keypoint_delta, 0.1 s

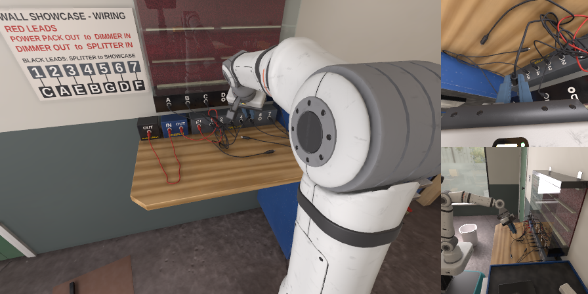R 104 312 622, 26 81 53, -90 1 43, 12. Base. Camera 480, 0 59 81, 100 0 0

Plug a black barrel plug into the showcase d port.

R486502534438499527456498502 B500500500
